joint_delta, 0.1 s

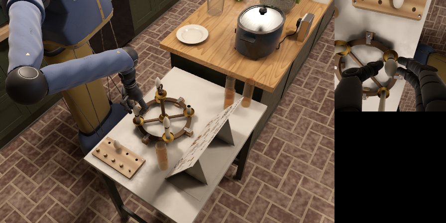R joints 91 50 -117 129 -69 -16 -13, 527 -255 125, 1 0 -100, -100 2 -1, 34, tips 0 -29 177, 15 28 178, -15 28 178. Torso joints 848. Base. Camera 1180 -1000 1255, -34 54 -77, 88 46 -7

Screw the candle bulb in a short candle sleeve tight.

R506496494501502500265501t500500500i500500500m500500500 T499 B500500500
